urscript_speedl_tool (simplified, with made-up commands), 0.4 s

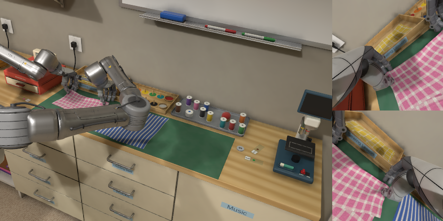R -240 821 1266, 0 100 0, 31 0 95, 21, tips 16 33 134, 25 69 136, 8 71 136, -11 74 133. L -429 821 1343, 0 100 0, -50 0 -87, 20, tips 16 -34 134, 26 -70 136, 7 -70 135, -12 -73 133. Base. Camera 851, 4 56 83, 100 -7 0

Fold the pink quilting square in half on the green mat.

right: speedl(in_tool([0.000, 0.001, -0.005, 0.00, 0.00, 0.00]), a=5)
right: rq_move(146)
right: set_thumb([0.000, 0.000, 0.000])
right: set_index([-0.002, 0.007, -0.003])
right: set_middle([-0.004, 0.006, -0.001])
right: set_ring([0.000, 0.011, -0.002])
left: speedl(in_tool([-0.001, 0.000, -0.005, 0.00, 0.00, 0.00]), a=5)
left: rq_move(145)
left: set_thumb([0.001, 0.000, 0.000])
left: set_index([-0.002, -0.004, -0.002])
left: set_middle([0.000, -0.003, 0.000])
left: set_ring([-0.001, -0.004, -0.001])
set_base([0.000, 0.000, 0.000])
